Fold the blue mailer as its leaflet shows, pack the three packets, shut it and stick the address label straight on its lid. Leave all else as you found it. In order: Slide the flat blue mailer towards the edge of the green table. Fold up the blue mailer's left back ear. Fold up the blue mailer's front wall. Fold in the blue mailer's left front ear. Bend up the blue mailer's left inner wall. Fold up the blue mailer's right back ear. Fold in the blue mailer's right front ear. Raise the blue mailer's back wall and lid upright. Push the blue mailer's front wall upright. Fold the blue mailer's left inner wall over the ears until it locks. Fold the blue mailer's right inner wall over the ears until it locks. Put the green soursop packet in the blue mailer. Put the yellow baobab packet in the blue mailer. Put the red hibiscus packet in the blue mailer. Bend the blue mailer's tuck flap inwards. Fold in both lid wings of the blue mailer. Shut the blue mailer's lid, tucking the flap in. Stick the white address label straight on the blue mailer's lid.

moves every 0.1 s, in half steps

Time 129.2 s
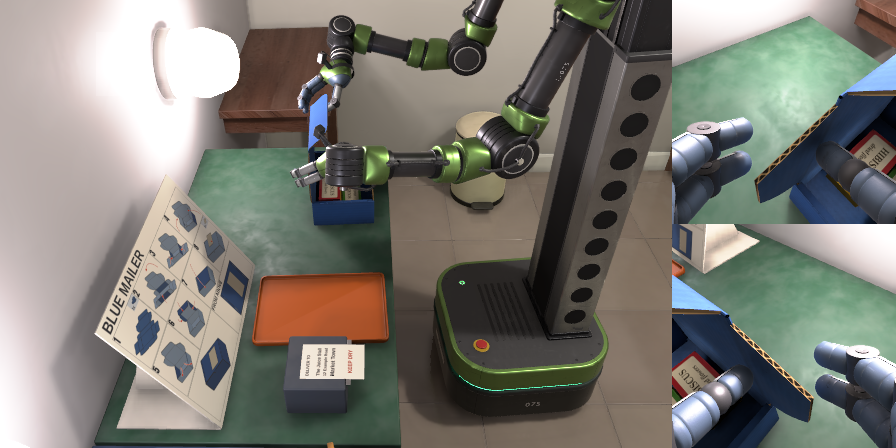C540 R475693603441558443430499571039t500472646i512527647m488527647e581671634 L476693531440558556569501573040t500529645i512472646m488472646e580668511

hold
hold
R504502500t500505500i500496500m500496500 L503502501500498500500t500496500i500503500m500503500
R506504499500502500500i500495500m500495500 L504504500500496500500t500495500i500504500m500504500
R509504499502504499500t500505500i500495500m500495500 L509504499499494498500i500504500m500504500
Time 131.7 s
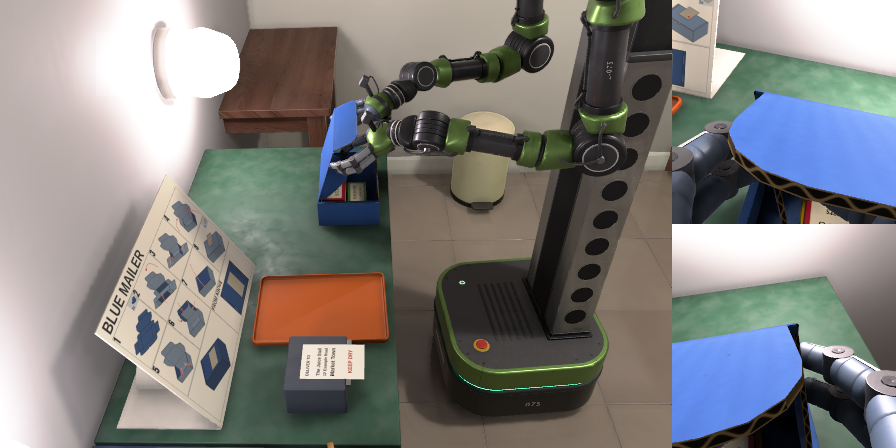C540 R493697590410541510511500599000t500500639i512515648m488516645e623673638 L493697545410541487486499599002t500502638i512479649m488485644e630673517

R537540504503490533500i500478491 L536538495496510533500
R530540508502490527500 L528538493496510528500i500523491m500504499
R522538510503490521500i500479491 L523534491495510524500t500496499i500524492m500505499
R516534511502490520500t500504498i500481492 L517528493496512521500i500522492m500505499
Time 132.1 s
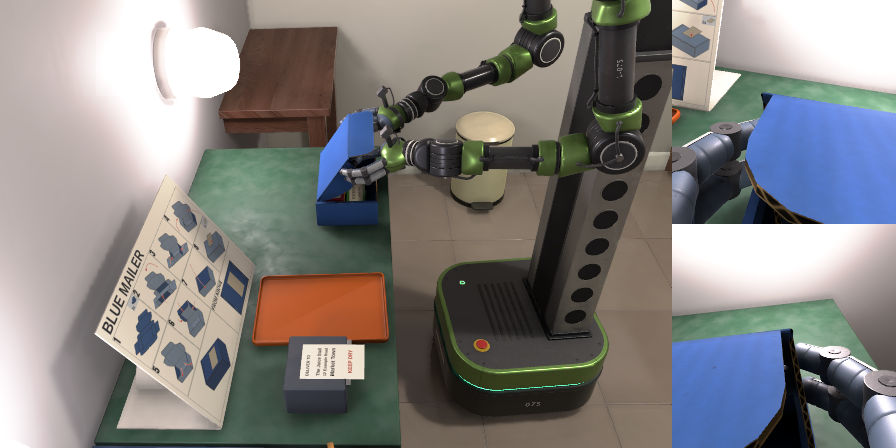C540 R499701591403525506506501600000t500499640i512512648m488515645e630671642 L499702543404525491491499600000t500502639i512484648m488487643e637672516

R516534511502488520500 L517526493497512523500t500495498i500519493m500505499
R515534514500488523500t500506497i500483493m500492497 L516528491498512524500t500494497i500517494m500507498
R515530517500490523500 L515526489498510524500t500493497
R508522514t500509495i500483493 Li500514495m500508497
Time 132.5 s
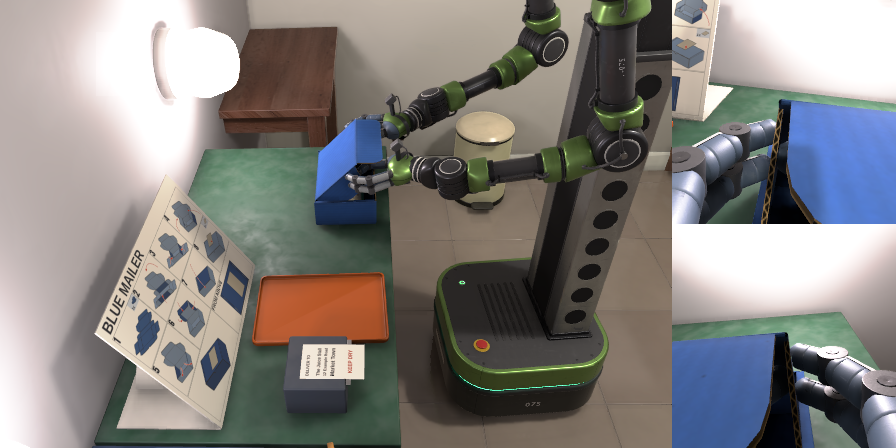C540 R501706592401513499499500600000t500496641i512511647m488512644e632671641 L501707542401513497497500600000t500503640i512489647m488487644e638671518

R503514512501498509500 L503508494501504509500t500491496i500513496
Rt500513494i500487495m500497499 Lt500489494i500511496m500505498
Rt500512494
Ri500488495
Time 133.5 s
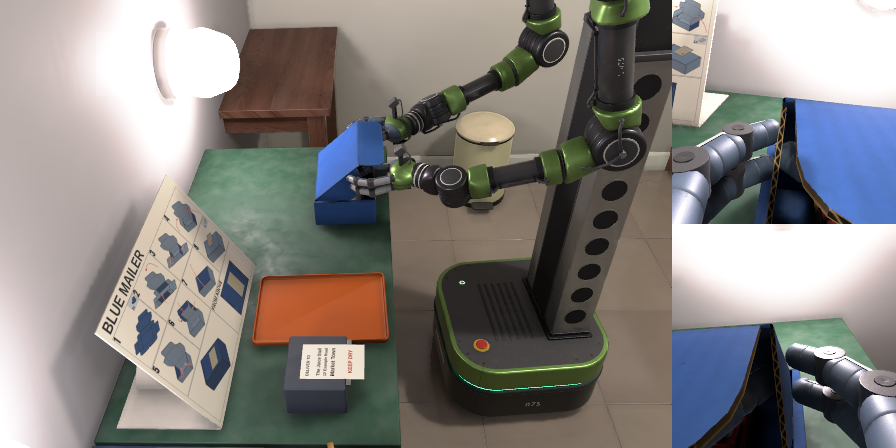C540 R502707594400509498498500600005t500489643i512510648m488512644e632671640 L502707542400509499499500600000t500504640i512490648m488488644e638672518

Rt500488501i500515499m500513501
Rt500475502i500519499m500522502
Rt500473502i500521499m500520502 Lt500487493m500506498
Rt500485501i500514500m500512501
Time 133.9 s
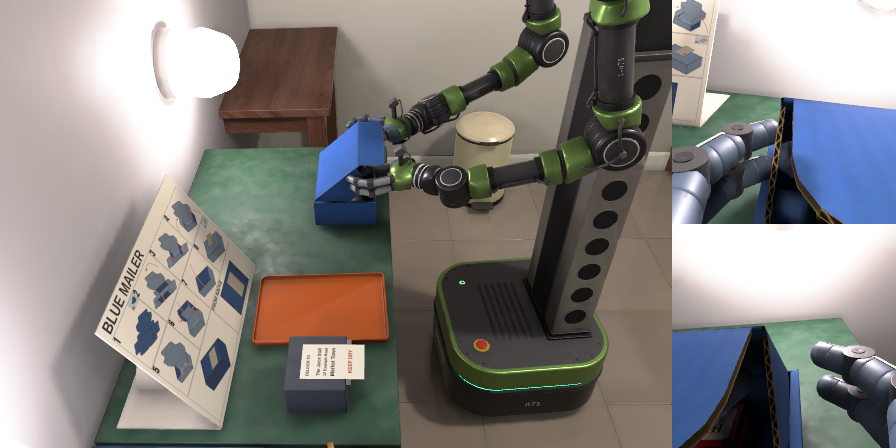C540 R502707594400509498498500600045t500468645i512528647m488531646e632671640 L502707541400509499499500600000t500503640i512489648m488488644e638671519

hold
hold
R507500500
R552506502499502494500t500501501
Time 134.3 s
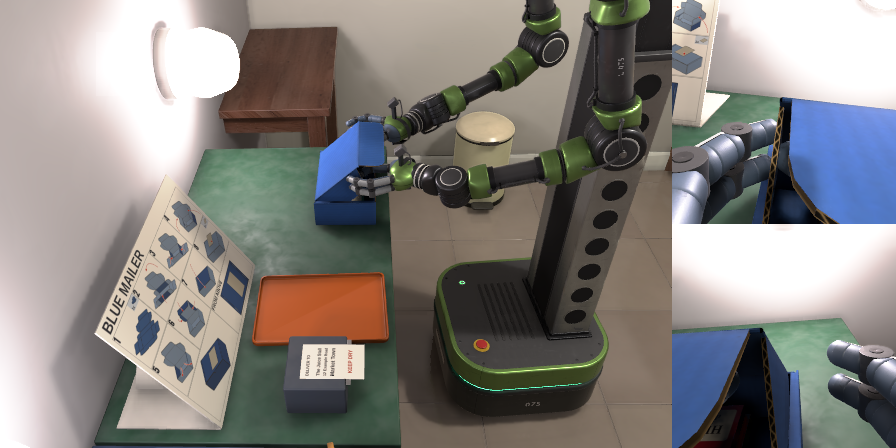C540 R502707594400509498498500600055t500463645i512535647m488535646e632671640 L502707541400509499499500600000t500503640i512489648m488488644e638671519

R603512509498502485500
R615514530493508472500
R591510556485514462500
R547500565477518460500
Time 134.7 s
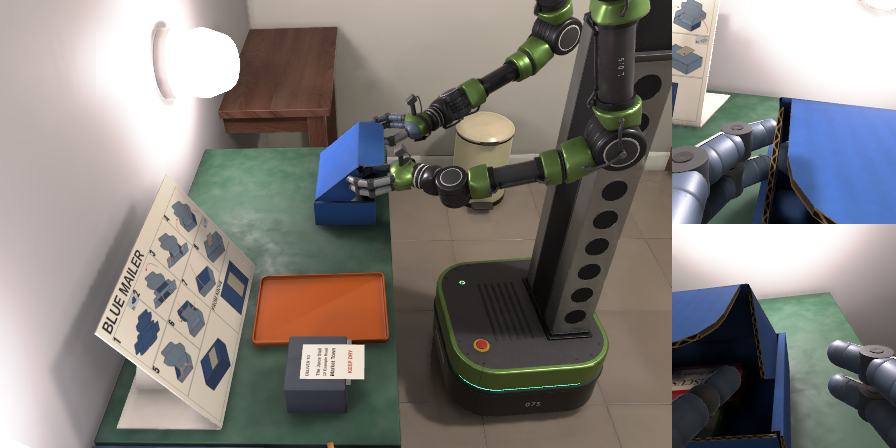C540 R517710598402522501502503600055t500464646i512535647m488535646e644665648 L502707541400509499499500600000t500503640i512489648m488488644e638672519

R508492558472520461500
R481484546469518463500 L500502500500500500500
R467480538469518463500 Lt500487492i500511496m500508497
R464478537469518463500
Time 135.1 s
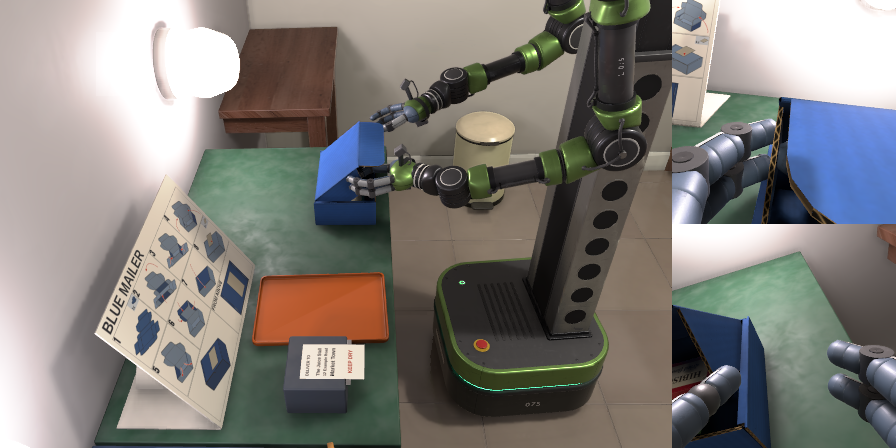C540 R517708606410543505514518597055t500464646i512535647m488535646e650663642 L502707541400508499499500600000t500503640i512489648m488487644e638672518

R457476530467508459500
R439472519459490454500
R424466510453474451500
R411468499450460446500
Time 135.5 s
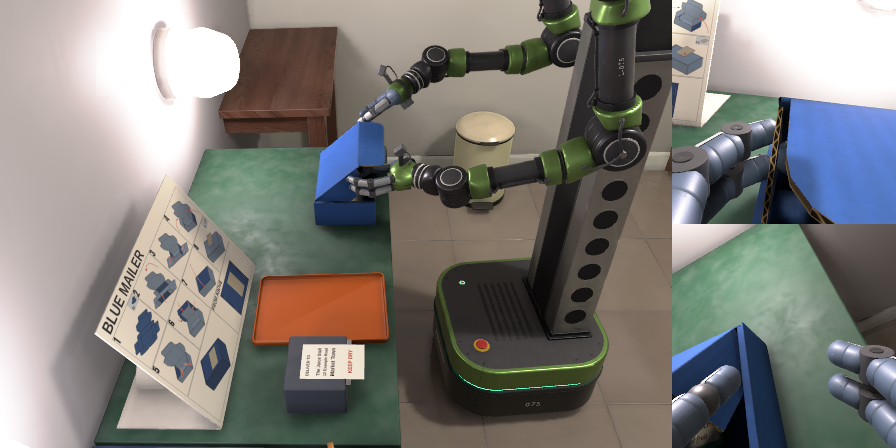C540 R508704610423563492519535592055t500464646i512535647m488535646e640668630 L502707541400508499499500600000t500503640i512489648m488487644e638672518

R405476484448444443500
R401488470447434438500 Li500510497
R413502458451428436500
R429514451455428436500
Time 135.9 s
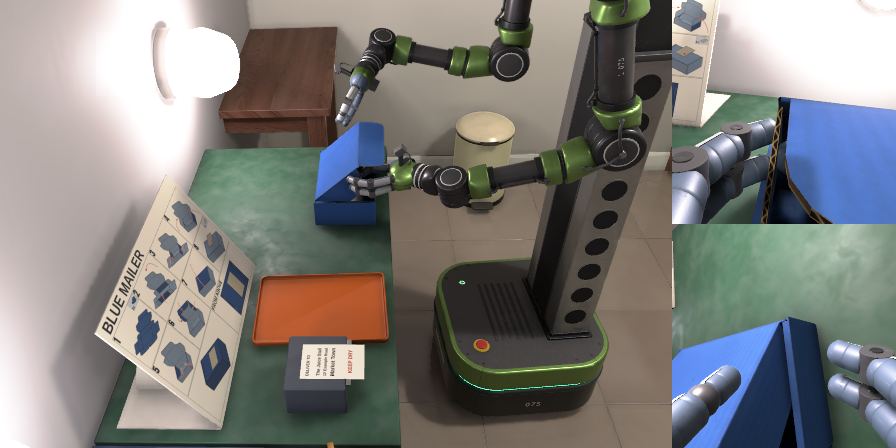C540 R493703605457576450505557582055t500464646i512535647m488535646e603675631 L502707541400509499499500600000t500502640i512488649m488487644e638671518

R460524435464436442500
R487532419473450453500
R507536429485470470500
R514536452
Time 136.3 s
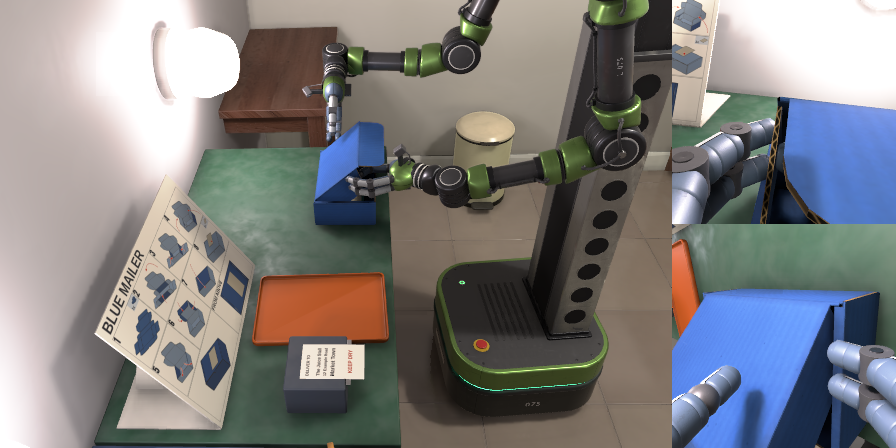C540 R489707593498571430500570571055t500464646i512535647m488535646e576670634 L502707541400509499499500600000t500502640i512488649m488487644e638671518

R511534480
R506532494500498500500
R503524498
R502514499
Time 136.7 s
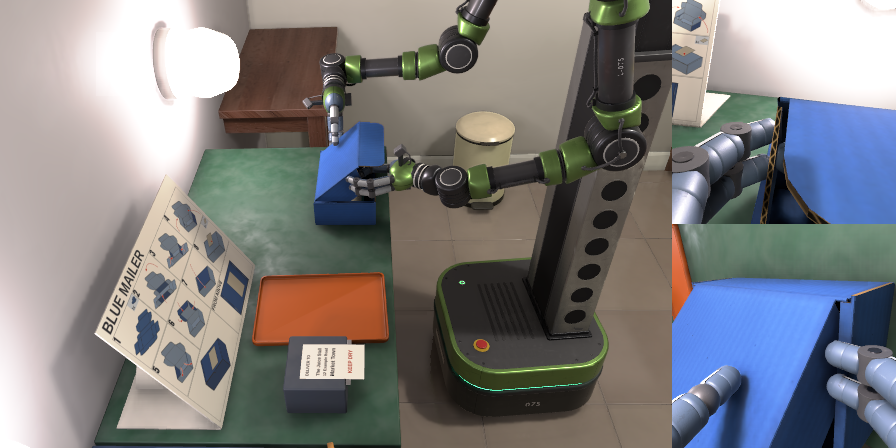C540 R490712591501571429499571571053t500464646i512533646m488534646e574669634 L502707541400509499499500600000t500502640i512488649m488487644e638671518

Rm500502501
Ri500504501
Ri500506501m500505502
Ri500507501m500506502
Ri500508501m500507502 Lt500492495i500507498m500505498
Rm500508501 Lt500499499i500501500m500501500
Ri500509501 Lt500501500i500499500m500499500
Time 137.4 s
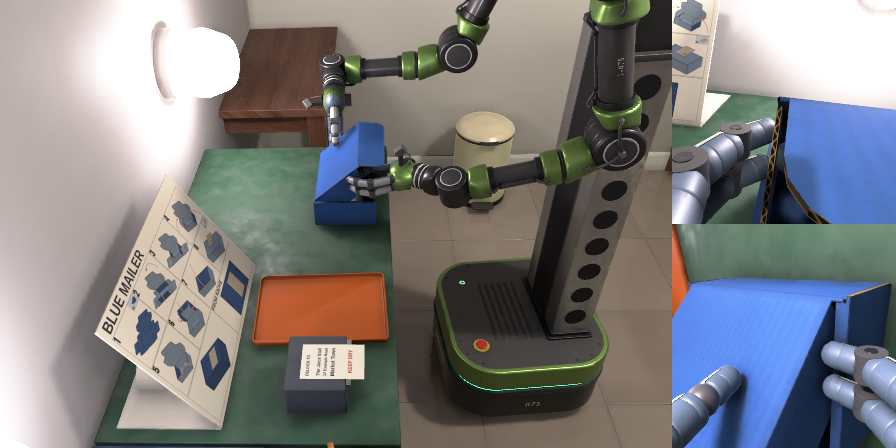C540 R490712591501571430499570571051t500464646i512532646m488532646e574669634 L502707541400509499499500600000t500503640i512487649m488486645e638671518

Ri500510502m500509502 Lt500502500i500498500m500498500
Rm500510502 Lt500503500i500496499m500497500
Ri500511502 Lt500508501i500492498m500493500
Ri500511501m500510502 Lt500520504i500483498m500484501
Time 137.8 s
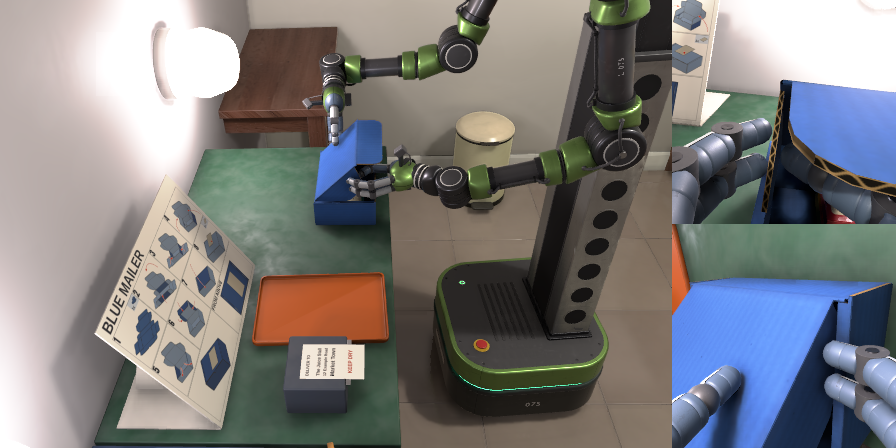C540 R490712591501571430499570571052t500464646i512533647m488533647e574669634 L502708541400509499499500600011t500509641i512482648m488481645e638672518

Rm500510501 Lt500528505i500480499m500476502
Rt500499499i500512500m500511501 Lt500529504i500478499m500476502
Lm500485500
Ri500512501m500511501 Lt500511500i500492499m500495499
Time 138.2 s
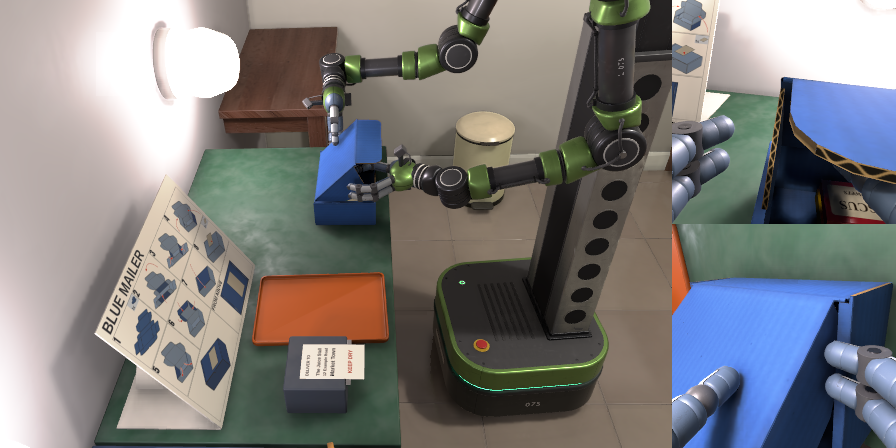C540 R490712591501571430499570571054t500463645i512534646m488534646e574669634 L502708541400509499499500600065t500540646i512459647m488457647e638672518

Ri500512501m500512501
Ri500513501 Lm500501500
Lt500501500
Rt500501501m500512501 L520502495499502498500
Ri500513501 L569508483499506491500
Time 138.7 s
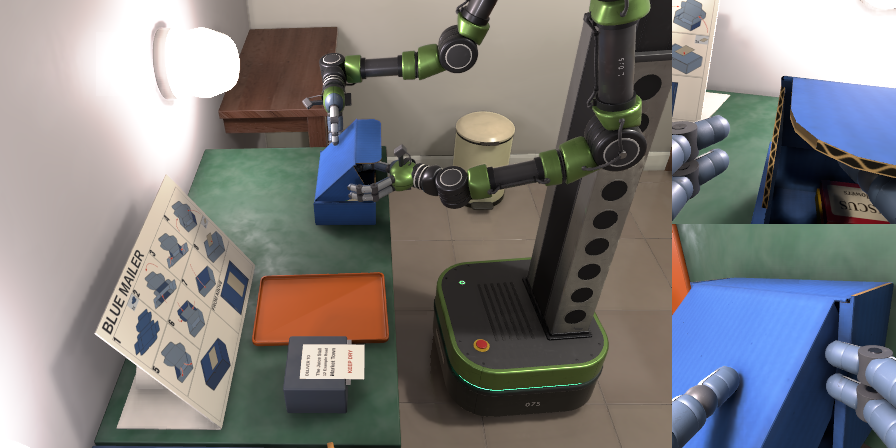C540 R490712590501571430499570571054t500463645i512534646m488534646e574669634 L502708541400509499499500600068t500543645i512458646m488458646e638671519

Rm500513501 L617512478499510475500
Ri500514501 L648510483499510452500
L644488504490510439500
Rm500513501 L611452535466518446500
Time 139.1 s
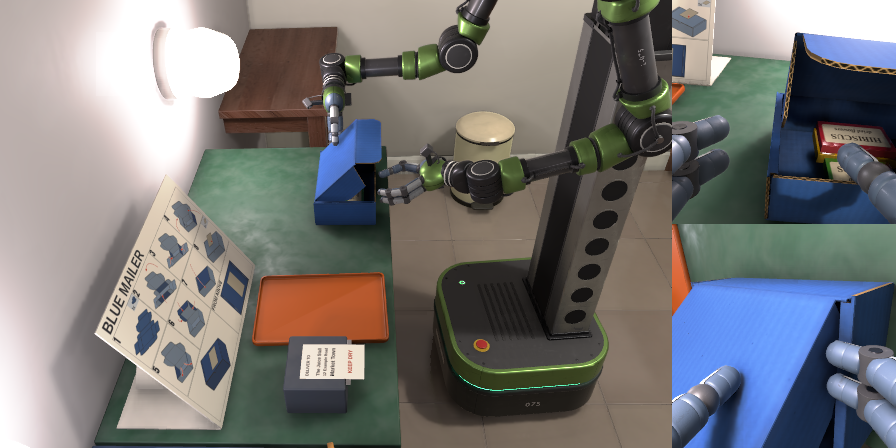C540 R490712590501571430499570571054t500464646i512535646m488535647e574669634 L523709539405530505505500600068t500543645i512458646m488458646e657664522

Ri500514501 L571416565443530459500
Rm500513501 L519390584428542473500
L481380590421546477500
L442390587420544478500
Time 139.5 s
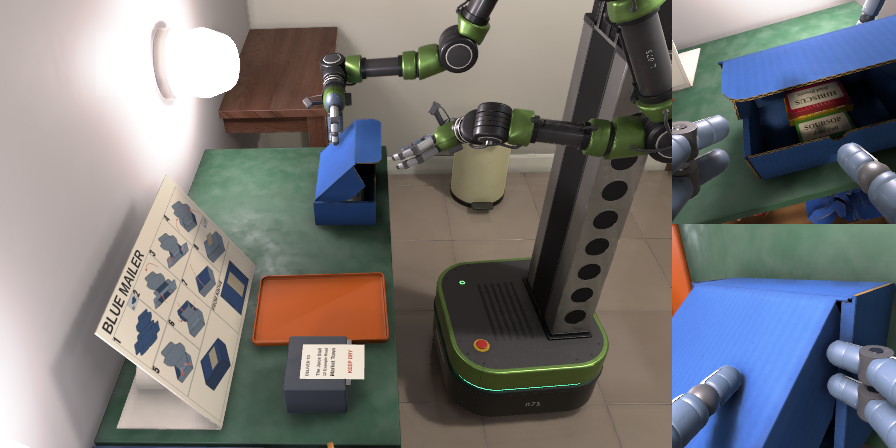C540 R490712590501571429499571571054t500464646i512535647m488535647e574669634 L531694552414550510529532590068t500543645i512458646m488458646e657663509

Rm500513501 L406420581421542477500
L382450576423540476500
L401472556442532481500
L440484533
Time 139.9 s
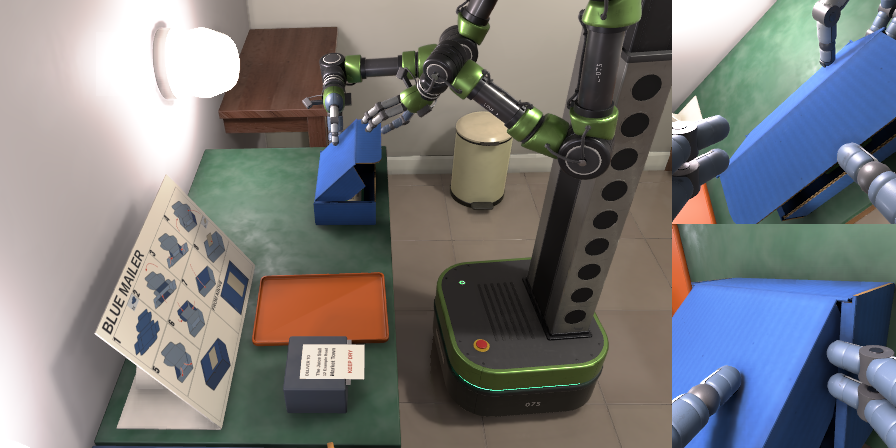C540 R490712590501571430499570571054t500464646i512535647m488535647e574669634 L515684564423563504552560561068t500543645i512458646m488458646e619675517

Ri500514501
L498498501
Rt500500499
Ri500515500m500514500 L502500499500500500500
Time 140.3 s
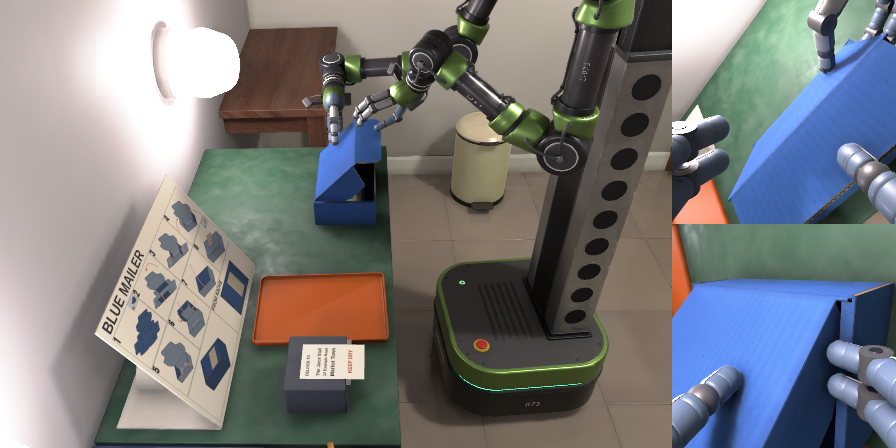C540 R490712590501571430499570571054t500464646i512535647m488535647e574669634 L512683566424565503556562556068t500543645i512458646m488458646e613675520

R506514499499498498500 L494504506
R506514499499492498500 L480512514499500498500
R508512498500486500500m500514501 L470522520
L477528516
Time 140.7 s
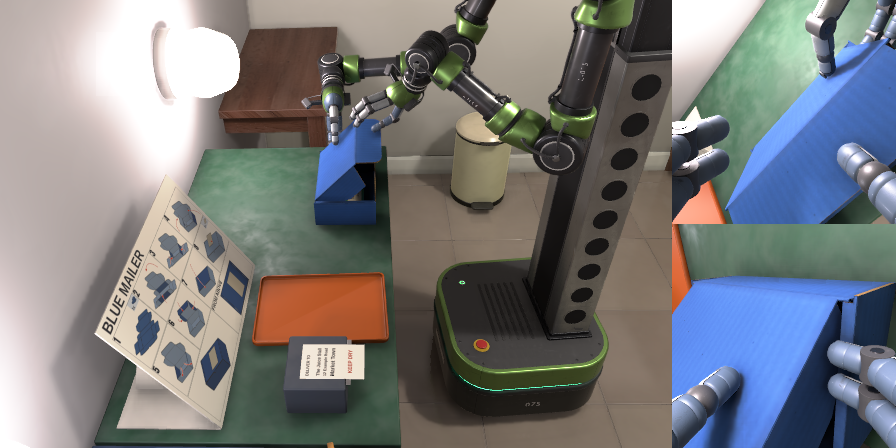C540 R490712590503571430497570571055t500463645i512536646m488535646e572668634 L510685567425566503556562555068t500543645i512458646m488458646e611675521

L489534509501500506500
R506514499i500514501 L502542503500500516500
R506514499502496499500t500500501 L504550500502500527500
R507514496509490499500 L504556500500500532500
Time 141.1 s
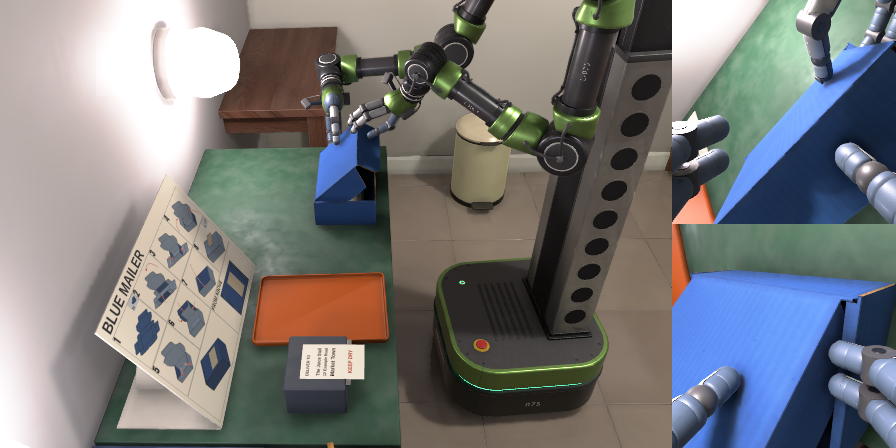C540 R490712590505571430494570571056t500463645i512536646m488536647e571668634 L509691569421561503552565556067t500541645i512458646m488458646e615675519

R508516493516486500500 L502558499501500534500t500503500
R509516492519484501500 L499554498500500532500
R509518492522482501500i500513502m500513501 L499552498502500527500t500504501
R509518492525482504500i500512502 L502550499500500521500
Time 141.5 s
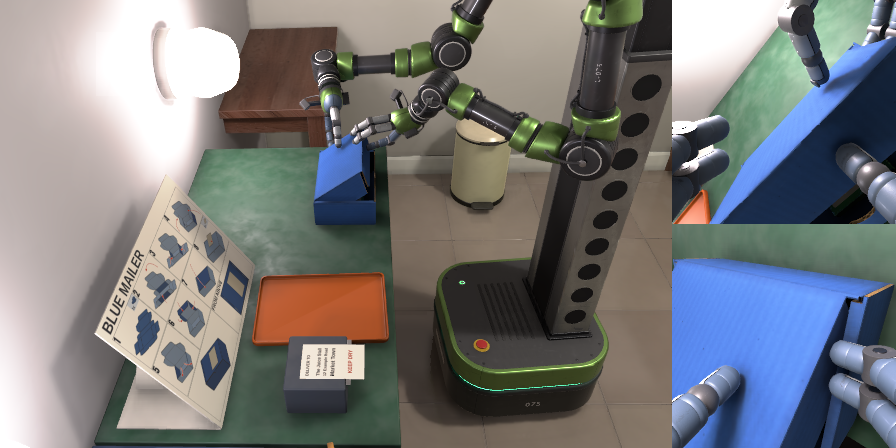C540 R491712590509578438487562577056t500463646i512537646m488536647e568667633 L509699568412547504540572556068t500543645i512458646m488458646e624674514

R509518492525484504500 L503542501499500514500
R508518493517488502500 L504528500
R507516496509494499500
R506516499i500511501
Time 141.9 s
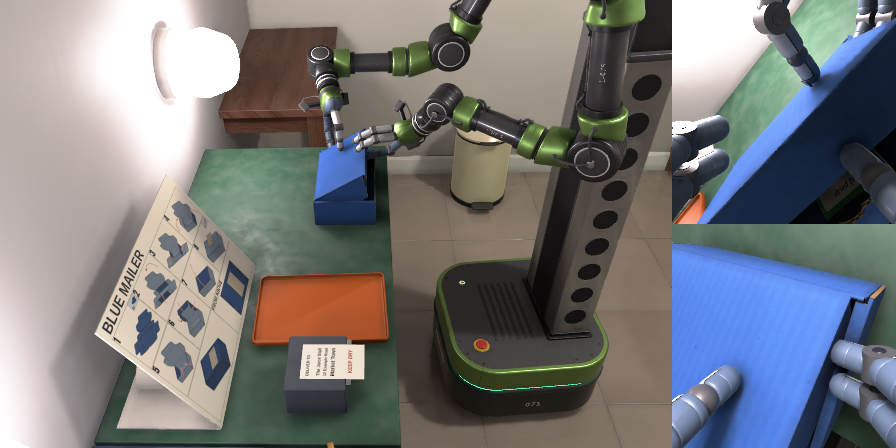C540 R491713589512585448480553582056t500463646i512537647m488536647e567666631 L510704569409541504536574556070t500545646i512458646m488458646e627673512

L497502499t500499500
Rt500500499m500512500
Ri500510501 Lt500498500
R506518499507496500500 L500510500
R507518496515494503500m500511501 L504524500500500504500
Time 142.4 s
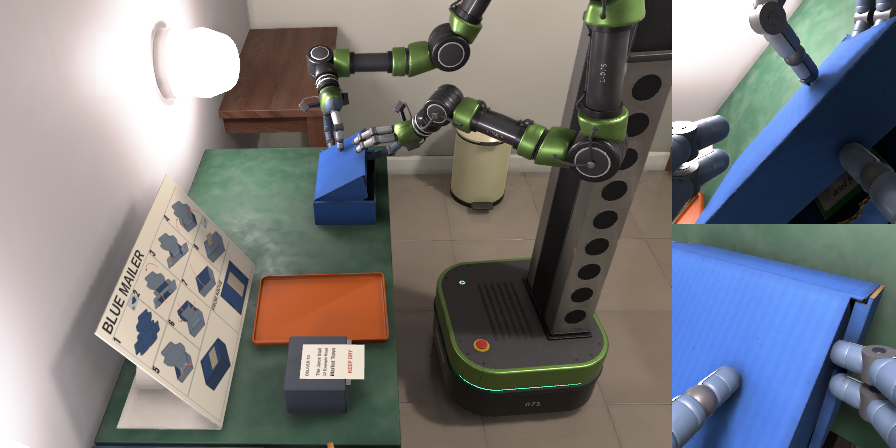C540 R492713589512586450479551583056t500463645i512536647m488536646e567666631 L510705569409541504536574556069t500544646i512458646m488458646e627673511

R510520494524490505500 L511532498t500498500
R509520492529488506500 L515532498
R511522491540488509500t500501501i500510501 L531518498500500504500
R513522490552488514500 L549500497501500506500
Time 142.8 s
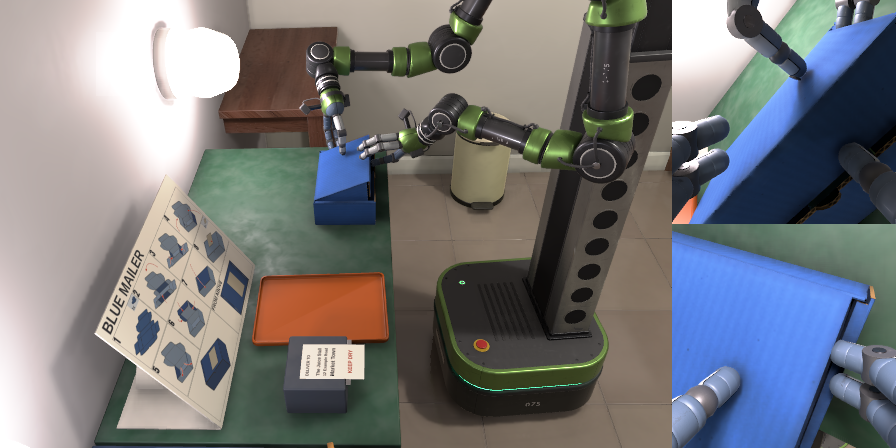C540 R492714588510594467472535590058t500463645i512537646m488539647e567666628 L513710568408539504535575556069t500544645i512458646m488458646e630673510

R513520490560490518500 L570474496
R514518492563492521500t500502500i500503501m500498499 L581450496500498504500
R510514494560494523500t500505500i500497500m500489499 L568450497
R510512497554494521500t500506499i500495499m500488498 L543466498
